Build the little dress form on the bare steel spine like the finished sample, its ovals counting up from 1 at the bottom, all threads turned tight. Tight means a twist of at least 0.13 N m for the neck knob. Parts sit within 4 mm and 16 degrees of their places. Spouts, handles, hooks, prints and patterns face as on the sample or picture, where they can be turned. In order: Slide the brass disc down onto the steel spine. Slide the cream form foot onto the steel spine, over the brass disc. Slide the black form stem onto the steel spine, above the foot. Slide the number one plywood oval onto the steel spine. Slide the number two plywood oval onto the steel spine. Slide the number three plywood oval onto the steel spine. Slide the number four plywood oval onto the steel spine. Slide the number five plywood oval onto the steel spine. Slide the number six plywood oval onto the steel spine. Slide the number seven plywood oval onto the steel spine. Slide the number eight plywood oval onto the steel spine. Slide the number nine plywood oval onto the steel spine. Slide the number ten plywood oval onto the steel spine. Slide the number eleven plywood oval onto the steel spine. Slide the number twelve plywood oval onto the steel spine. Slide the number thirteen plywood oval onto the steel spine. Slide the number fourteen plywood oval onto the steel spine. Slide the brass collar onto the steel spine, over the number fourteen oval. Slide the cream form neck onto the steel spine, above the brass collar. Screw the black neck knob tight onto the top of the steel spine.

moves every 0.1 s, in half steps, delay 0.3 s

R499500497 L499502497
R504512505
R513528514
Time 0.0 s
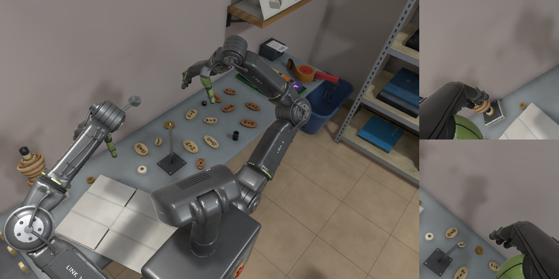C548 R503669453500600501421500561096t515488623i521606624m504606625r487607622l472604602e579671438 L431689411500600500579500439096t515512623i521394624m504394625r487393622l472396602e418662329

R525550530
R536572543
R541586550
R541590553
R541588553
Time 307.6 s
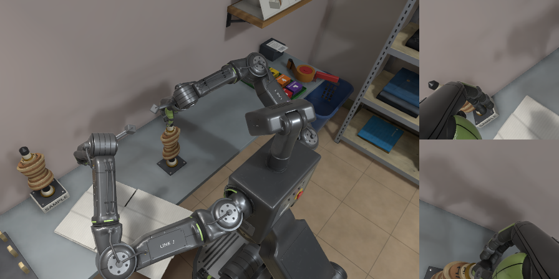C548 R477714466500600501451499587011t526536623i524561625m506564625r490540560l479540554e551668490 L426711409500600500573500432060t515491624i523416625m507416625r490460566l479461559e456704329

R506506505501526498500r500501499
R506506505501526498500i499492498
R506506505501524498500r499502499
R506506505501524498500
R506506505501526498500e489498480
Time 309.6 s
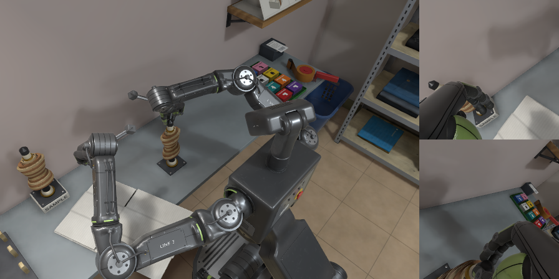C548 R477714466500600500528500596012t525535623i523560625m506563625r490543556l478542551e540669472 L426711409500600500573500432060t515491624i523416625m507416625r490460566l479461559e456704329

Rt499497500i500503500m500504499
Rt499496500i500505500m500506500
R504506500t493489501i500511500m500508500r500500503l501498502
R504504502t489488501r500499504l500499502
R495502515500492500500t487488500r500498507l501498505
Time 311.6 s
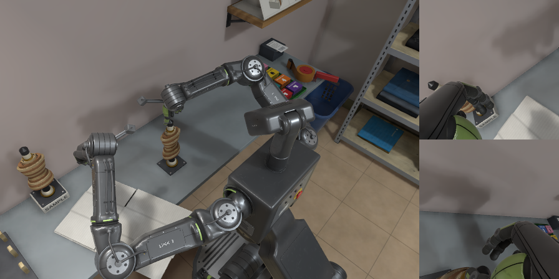C548 R477715469500600500488500599027t531531623i524572625m506572625r490540566l478539559e547666482 L425711409500600500573500432060t515491624i523416625m507416625r490460566l479461559e456703329

R505500542500480500500t482502497e525496531
R526500540500480500500t483502497e537490539
R538500519499480502500t497495501e540490538
R537500497500480500500t512490504
R526500477500480500500t515491504
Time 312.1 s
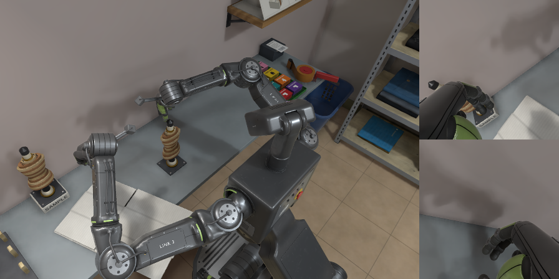C548 R472715474501600501470500595025t506532621i524572625m506572625r490540566l478539559e547670487 L425711409500600500573500432060t515491624i523416625m507416625r490460566l479461559e456704329

R515500467500482500500t512493502
R498500464500482500500
R489500466500482500500
R493502471t504498501
R501502478
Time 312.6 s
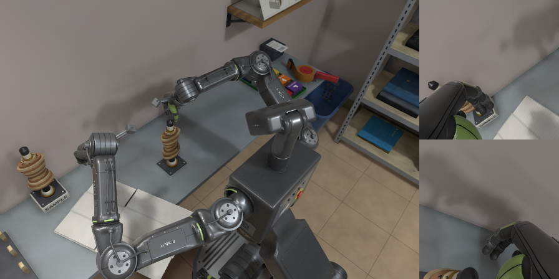C548 R479715473500600501452500588034t513523624i524572625m506572625r490540566l478539559e555668493 L426711409500600500573500432060t515491624i523416625m507416625r490460566l479461559e456704329

R504500491
R505500498t500501500
hold
Rt499507500i500495500m500494500
Rt500512500i500489500m500489500
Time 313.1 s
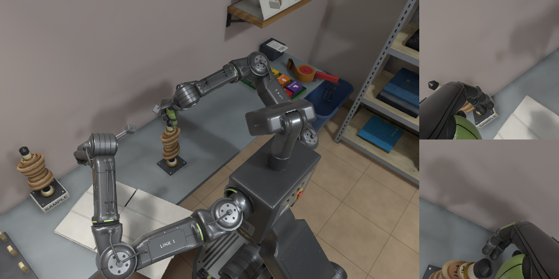C548 R478714466500600501446499584037t516521625i524572625m506572625r490540566l478539559e553668491 L426711409500600500573500432060t515491624i523416625m507416625r490460566l479461559e456704329

Ri500489500
Rt501508498i500497499m500497499r500500499
Rt502517494i499496498m500496497r500500497l500500498
Rt503528489i498490496m500491495l501500497
Rt503529488i498488496m500489495r500500497
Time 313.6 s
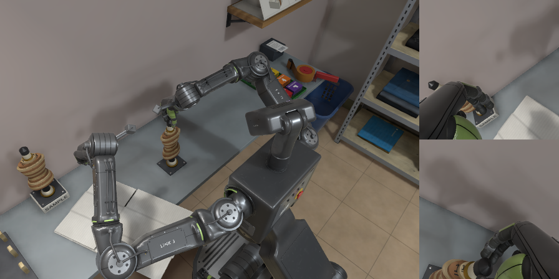C548 R478715466500600501446500584021t515528625i524565626m506564625r490540566l478539559e553668491 L426711409500600500573500432060t515491624i523416625m507416625r490460566l479461559e456704329

Rt503529488i498485495m499488495r500500497l501501497
R500500504
Rm499488495r500500497l500500498
Rr500501497l500500498
Rl500500498
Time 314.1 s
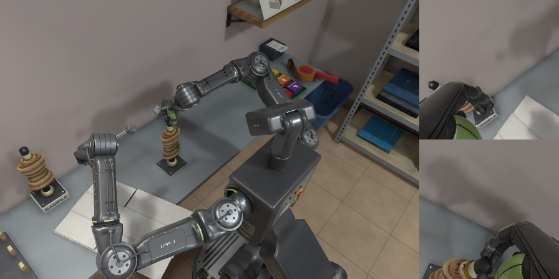C548 R478715466500600501446500584018t515531624i524565625m505563624r490540561l479540555e553668491 L426711409500600500573500432060t515491624i523416625m507416625r490460566l479461559e456704329

R500500504500510500500
R500500504500520500500r500501498l500501498
R500500504502524501500
R502500505502524501500
R503500503500524500500r500501499l500501499
R502500505500526500500e490492478
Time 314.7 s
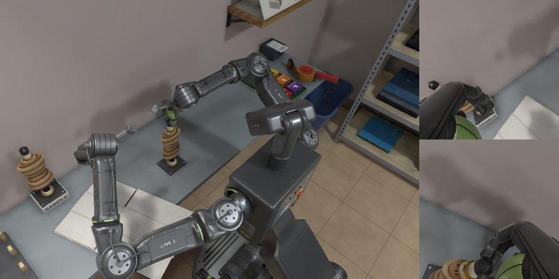C548 R478715466501600500451500587018t514531624i524564625m505563624r490541558l478540553e552668490 L426711409500600500573500432060t515491624i523416625m507416625r490460566l479461559e456704329

R502500505500526500500t508529489i497487496
R503500503502524501500
R505500504502518501500t511529488r499501499
R505500504500514500500
R505500504500512500500
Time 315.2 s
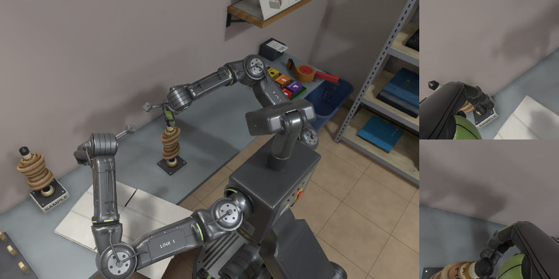C548 R478715466501600500472500596017t510531623i524563624m505563624r490542556l478542551e548667484 L426711409500600500573500432060t515491624i523416625m507416625r490460566l479461559e456704329

R503500503500510500500t513529488m500488495
R503500503500510500500
R503500503500510500500
R502502501500498500500t515529488i497487495
R502500501500496500500
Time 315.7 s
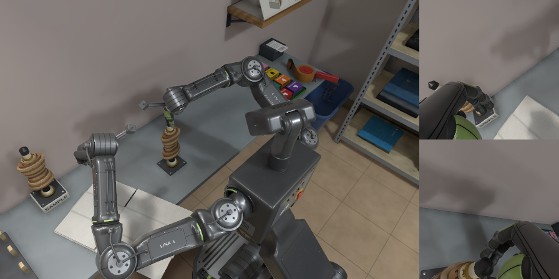C548 R478715466500600500483500599017t509531623i524563625m506563624r490543556l478542551e547667482 L426711409500600500573500432060t515491624i523416625m507416625r490460566l479461559e456704329

hold
Rt516529488i497486495
hold
Rt514524491i498489496m500490496
R503500503t506509498i499496499m500496499
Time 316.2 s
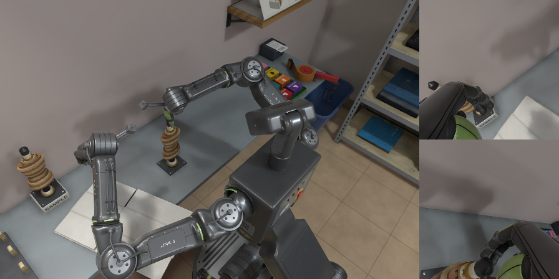C548 R478715466501600500483500599017t510531623i524563625m506563624r490543556l478542551e546667482 L426711409500600500573500432060t515491624i523416625m507416625r490460566l479461559e456704329

Rt500499500i500501500m500501500
Rt500497500i500503500m500503500
R501500503t500496500i500505500m500505500
R502488501t504489500i500512500m500510500r500499502l500500502
R504472502t506489500i500508500r500498506l501498505
R522456510t505493501m500505501r500499505l501497505e525474503
R545450522t503496501i500503501m500504501r500499503l501498505e551456508
R565464536t501487501i500514501m500515501r501498504l500500503e574446516
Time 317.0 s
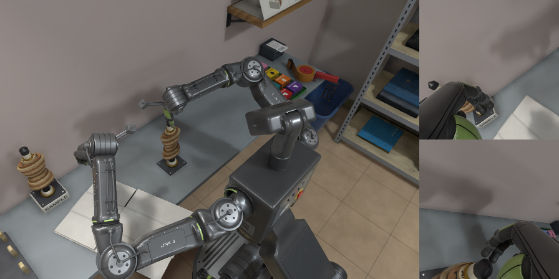C548 R478714466500600500484500599029t509525624i524569625m506569625r490543556l478542551e546667482 L426711409500600500573500432060t515491624i523416625m507416625r490460566l479461559e456704329

R581482543t501487500i500515500m500515500l500500502e585458531
R587490546r500499503l500500502e582476546
R583494544r500500502e582482541
R565494536e572480521
R545496522r500501501l501500501e549486509
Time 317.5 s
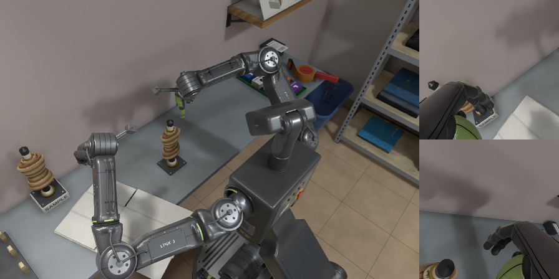C548 R491704473500600500484500599062t515509625i524585626m506585626r490539564l478540558e561657486 L426711409500600500573500432060t515491624i523416625m507416625r490460566l479461559e456704329

R523498512
hold
hold
hold
hold
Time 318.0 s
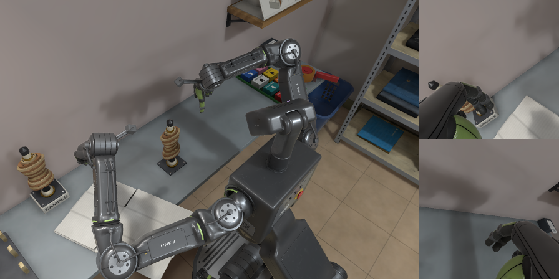C548 R506702481500600500484500599070t515504624i524590625m506589625r490540566l479539560e577653492 L426711409500600500573500432060t515491624i523416625m507416625r490460566l479461559e456704329

hold
hold
hold
hold
hold
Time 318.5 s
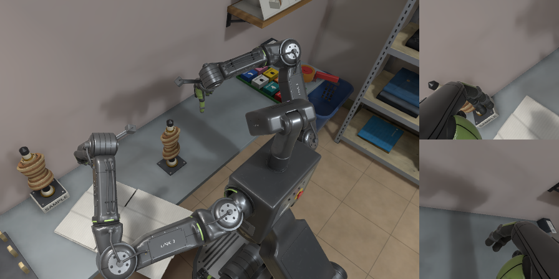C548 R506702481500600500484500599070t515504624i524590625m506589625r490540566l479539560e577653492 L426711409500600500573500432060t515491624i523416625m507416625r490460566l479461559e456704329

hold
hold
hold
hold
hold
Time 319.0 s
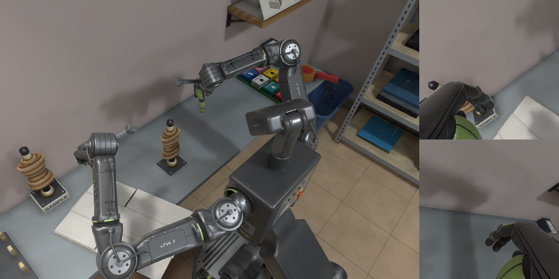C548 R506702481500600500484500599070t515504624i524590625m506589625r490540566l479539560e577653492 L426711409500600500573500432060t515491624i523416625m507416625r490460566l479461559e456704329

done
